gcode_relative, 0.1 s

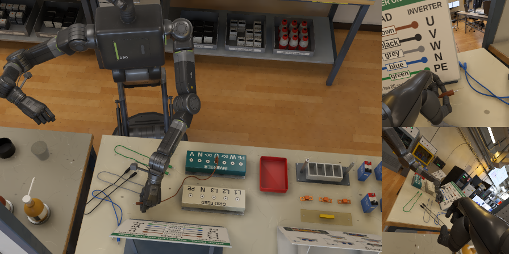R 360 -356 251, 25 34 -91, 52 74 42, 10, tips 17 29 106, 17 65 108, 7 43 74, -10 40 66, -21 39 60. L 676 -8 37, 1 -42 -91, -100 -2 0, 1, tips 18 -35 106, 18 -57 108, 6 -44 64, -10 -41 57, -21 -41 52. Base. Camera 1349 124 1716, -53 6 -85, 9 100 1

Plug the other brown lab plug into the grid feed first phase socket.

T1 G91 G1 X0.0 Y0.0 Z0.0 A0.0 B0.0 C0.0 S10.4
T2 G91 G1 X0.3 Y2.9 Z3.3 A0.8 B0.0 C-0.3 S0.0
T2 M100 (ring) -0.3 -1.4 -1.1
